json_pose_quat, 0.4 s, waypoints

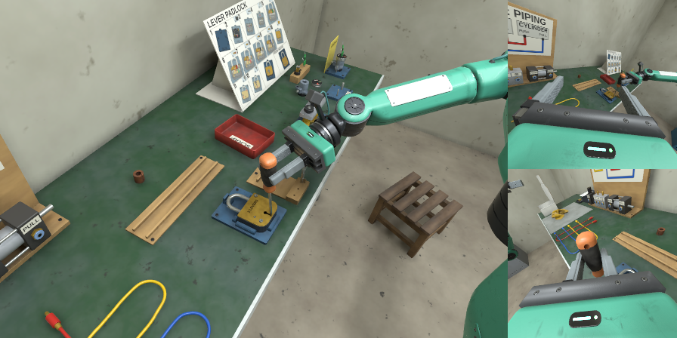R 448 -375 192, 67 65 -36, 67 -73 -9, 32. L 506 68 316, 42 -90 -7, -89 -43 15, 110. Base. Camera 410 115 675, 10 -71 -70, -98 -21 7
{"right": {"position": [0.448, -0.375, 0.192], "rotation": [0.241, -0.777, -0.273, -0.513], "gripper": 0.032}, "left": {"position": [0.506, 0.068, 0.316], "rotation": [0.408, 0.645, -0.347, 0.545], "gripper": 0.110}, "base": [0.000, 0.000, 0.000]}

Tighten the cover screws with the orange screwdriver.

{"right": {"position": [0.448, -0.375, 0.199], "rotation": [0.242, -0.777, -0.273, -0.513], "gripper": 0.000}, "left": {"position": [0.506, 0.069, 0.316], "rotation": [0.409, 0.644, -0.347, 0.546]}}
